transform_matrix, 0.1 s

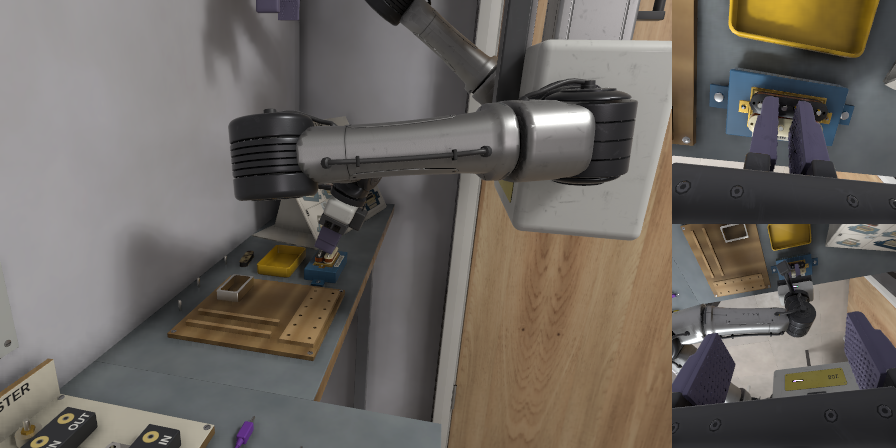R 500 30 487, 0 0 -100, 0 -100 0, 94. L 409 18 63, 37 -1 -93, 0 -100 1, 13. Base. Camera 211 849 381, 20 -93 -31, -97 -22 3
right matrix: 1.000 0.000 0.000 0.500 0.000 -1.000 0.000 0.030 0.000 0.000 -1.000 0.487; gripper: 0.094
left matrix: 0.929 -0.004 0.369 0.409 0.001 -1.000 -0.013 0.018 0.369 0.012 -0.929 0.063; gripper: 0.013
base: 0.000 0.000 0.000

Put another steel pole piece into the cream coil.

left matrix: 0.929 -0.004 0.369 0.412 0.001 -1.000 -0.013 0.021 0.369 0.012 -0.929 0.066
